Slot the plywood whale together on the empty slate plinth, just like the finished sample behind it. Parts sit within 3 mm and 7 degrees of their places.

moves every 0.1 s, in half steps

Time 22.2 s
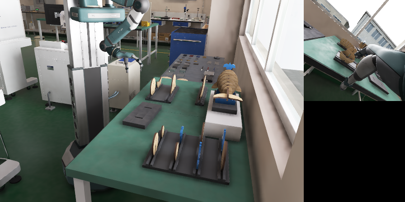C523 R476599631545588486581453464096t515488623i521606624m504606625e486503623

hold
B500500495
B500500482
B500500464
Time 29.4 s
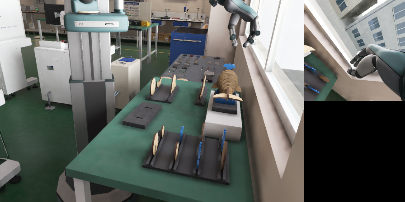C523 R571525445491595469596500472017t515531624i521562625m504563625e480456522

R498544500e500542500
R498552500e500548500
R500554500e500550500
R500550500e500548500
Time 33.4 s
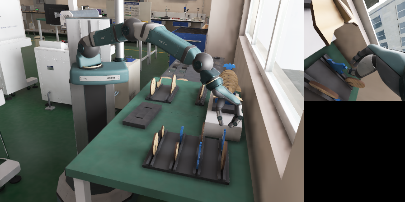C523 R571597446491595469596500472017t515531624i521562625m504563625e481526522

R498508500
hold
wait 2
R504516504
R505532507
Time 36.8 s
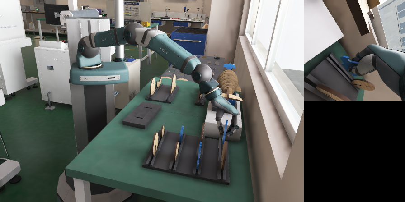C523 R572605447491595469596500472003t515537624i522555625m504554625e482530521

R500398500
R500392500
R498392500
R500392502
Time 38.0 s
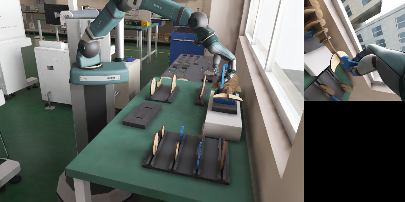C523 R570563473495594467599500484003t515537624i522555625m504554625e471497539

R483500607502488500500
R479500604500486500500
R478500600500486502500
R480498580502490502500
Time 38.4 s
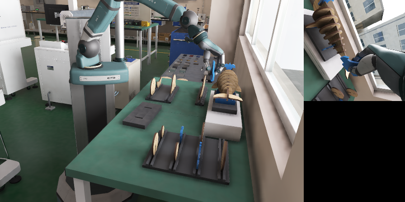C523 R565563496498594466600500494003t515537624i522555625m504554625e463486550

R486500559502494502500
R493500531502496500500
R499500514
hold
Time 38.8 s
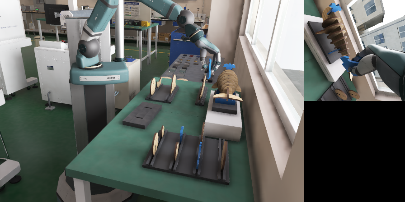C523 R564563502499594467600500496003t515537624i522555625m504554625e460483553

R500500502
hold
hold
R483500508
R464500516
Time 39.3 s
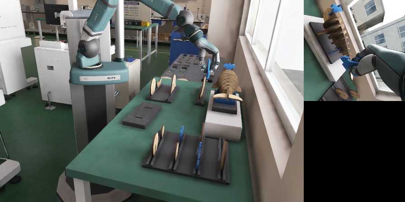C523 R562563503499594467600500496003t515537624i522555625m504554625e459483554

R441498528
R426498537
R415500541
R411500543
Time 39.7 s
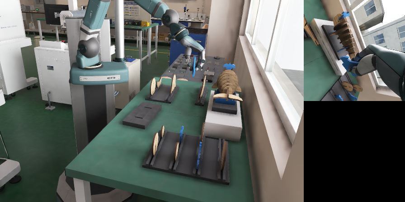C523 R549563510499594467600500496003t515537624i522555625m504554625e447476560

R413498541
R420498538
R439500530t501505499i499496499
R458500520
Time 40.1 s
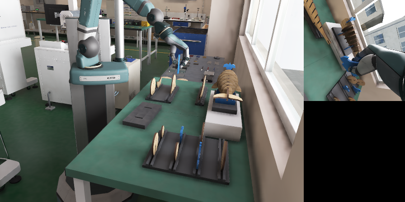C523 R533563518499594467600499496003t515537624i521555625m504554625e433472566

R481500510
R494500503
hold
hold
hold
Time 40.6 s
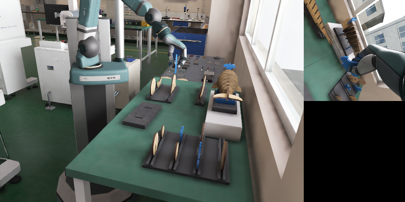C523 R530563519499594467600500496003t516537625i521555626m504554625e431472568

B500500493
B500500482
R498500498 B500500467
B500500454
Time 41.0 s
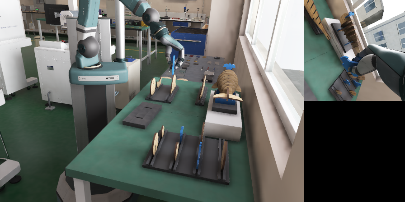C523 R525563512497594467599500490003t516537625i521555626m504554625e430472567

B500500443
B500500434
R498500498 B500500427
R498500498500500500500 B500500422
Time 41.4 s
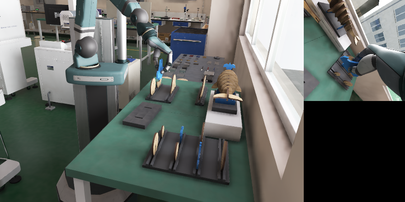C523 R511563495491594468597500474003t516537625i521555626m504554625e426472565

B500500420
B500500420
B500500423
B500500428
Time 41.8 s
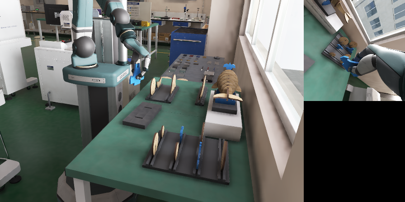C523 R485563474483594471587500450003t516537625i521555626m504554625e421472563

B500500436
B500500445
B500500457
B500500470
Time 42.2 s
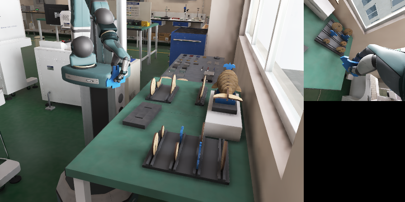C523 R467563465479594474579500438003t516537625i521555626m504554625e417472563

R502498500 B500500483
R504498502 B502500494
R502500502 B506500500
B513500502
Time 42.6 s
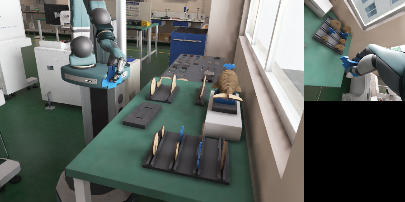C523 R465563463479594474577500437003t516537625i521555626m504554625e416472562

B520500501
B527500501
B534500500
B540500500
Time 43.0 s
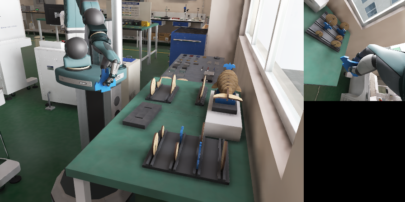C523 R460563453479594474578500437003t516537625i521555626m504554625e411472553

B546500500
Rt499506498m500498499 B552500500
B557500500
B562500501
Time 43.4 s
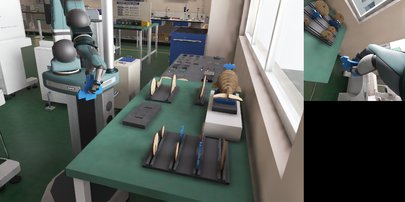C523 R451563433479594475578500437002t515537625i521555626m504554625e402472534

B566500501
B569500501
B572500500
B574500500
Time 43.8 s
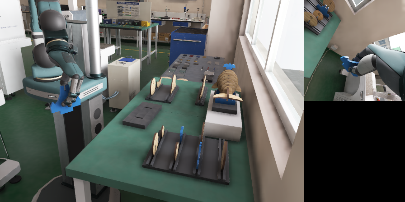C523 R439563407479594474578500437002t515537624i521555626m504554625e390472509

B576500500
B577500501
B577500501
B577500500
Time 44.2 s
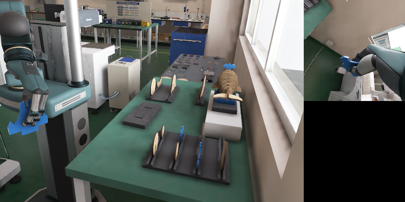C523 R425563378479594475578500437002t515537624i521555626m504554625e377472480

B576500500
B574500500
B571500501
B569500501
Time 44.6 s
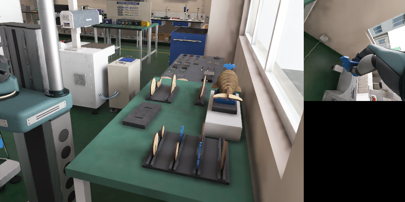C523 R414563354479594475578500437002t515537624i521555626m504554625e364472452

B565500501
B561500500
B556500500
B551500500
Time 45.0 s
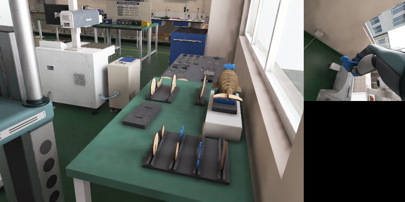C523 R402563328479594475578500437002t515537624i521555626m504554625e353472429

B545500500
B539500500
B533500500
B526500500
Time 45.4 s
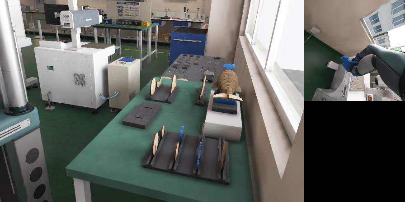C523 R396563314479594475578500437002t515537624i521555626m504554625e346472414

B519500500
B512500500
hold
B502500504
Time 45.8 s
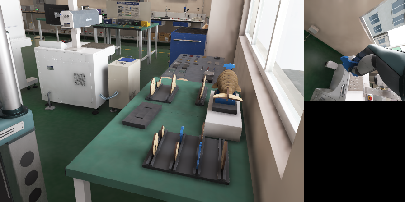C523 R394563310479594475578500437002t515537624i521555626m504554625e344472409

B503500510
B505500519
B507500527
B510500535
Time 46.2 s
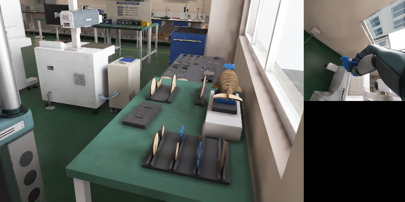C523 R400563312481594473581500442002t515537624i521555626m504554625e344472407

B513501541
R500500498 B514501548
R502500500500498500500 B516501554
B518501560
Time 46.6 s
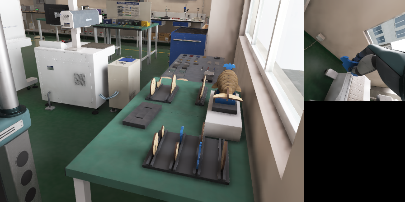C523 R415563315485594471589500455002t515537624i521555626m504554625e346472402

B520501567
B521502572
B522502576
B523502578
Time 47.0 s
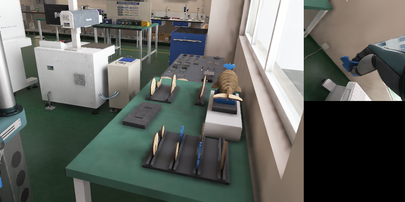C523 R433563323490594468596500472002t515537624i521555626m504554625e349472395

B525502581
R500500500 B526502584
B526502586
B526502588
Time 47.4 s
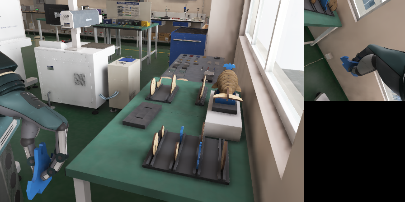C523 R456563339499594467600500499002t515537624i521555626m504554625e355472387

B526502588
B526503588
B525503587
Rt501505498i500496498 B525502584
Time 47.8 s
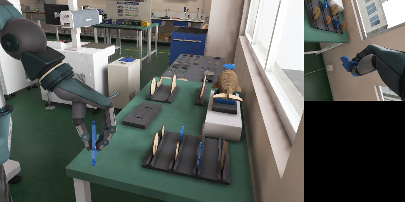C523 R473563361508594468597500524002t515537624i521555626m504554625e363472381

B524502580
B524502579
B523502576
B521502571
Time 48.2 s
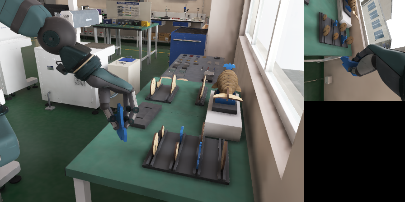C523 R482563379514594470590500543003t515537624i521554625m504554625e372472378

B519502566
B518502560
B516502554
B514501547
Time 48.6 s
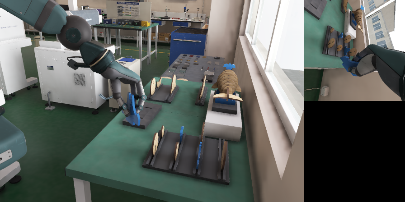C523 R487563399519594473580500559003t515537624i521554625m504554625e378472376

B512501541
R500498500 B510501534
R500500498 B508501527
B505501519
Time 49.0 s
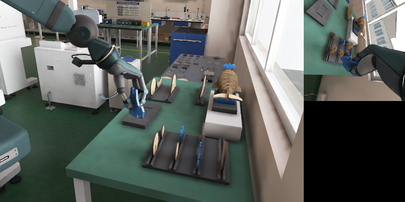C523 R488563408522594475575500566003t515537624i521554625m504554625e383472376

R498500498500500500500 B503501512
B501501508
B500501513
B499501526
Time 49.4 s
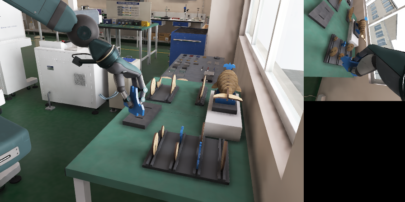C523 R488563412523594476573500569003t515537624i521554625m504554625e383472376

R500498502 B500501542
B500501555
R500500502 B500501565
B500501572
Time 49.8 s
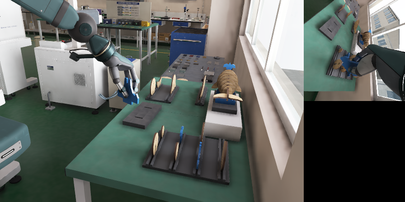C523 R481563433526594480561500580003t515537624i521554625m504554625e384472380

B500501577
B499501577
B499501573
B499501568
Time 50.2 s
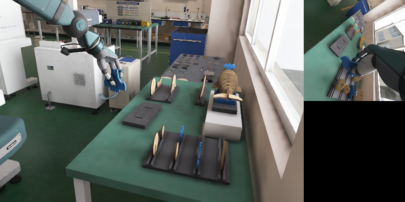C523 R467563458530594486542500591003t515537624i521554625m504554625e383472385

B500501558
B499501546
B499501531
R500500498 B499501516
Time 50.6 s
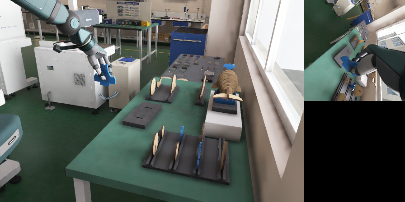C523 R457563470532594489531500595003t515537624i521554625m504554625e382472388

R502500498
R502500498
hold
hold
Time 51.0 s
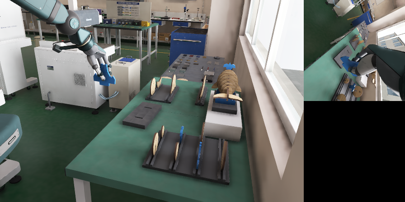C523 R457563470532594489531500595003t515537624i521554625m504554625e382472389

hold
hold
R514500518 B500500500
R530500539
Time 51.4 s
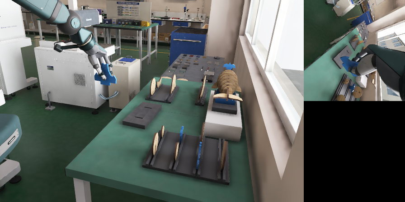C523 R458563472532594490531500595003t515537624i521554625m504554625e383472389

R548504563
R560504581
R565502589502498500500
R567502593t500505499i500497499
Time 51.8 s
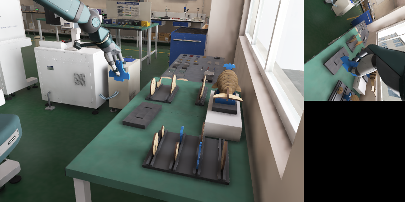C523 R469564486531595489530501595003t515537624i521554625m504554625e394476402

R567502595
R565502595
R563502595504500498500
R562502597
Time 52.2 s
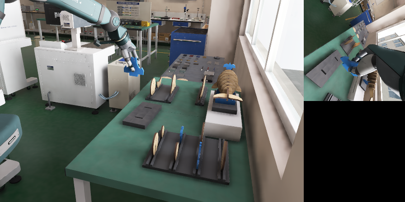C523 R484564508530595491530500595003t515537624i521554625m504554625e407487418

R562504597502498498500
R562508597502498498500
R557530588
R548556575
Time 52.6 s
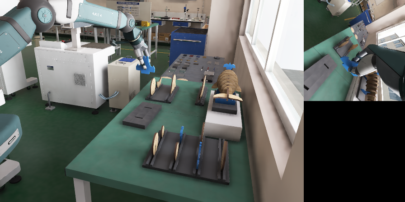C523 R496569527530595491529500596003t515537624i521554625m504554625e418507433

R531584551
R515602528502500498500
R505612509
R500614502
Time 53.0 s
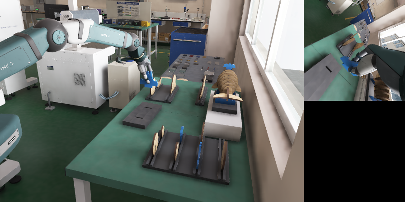C523 R499587532530595492529499596003t515537624i521554625m504554625e423522440

R500614500
R498608500
R498590500
R500564500
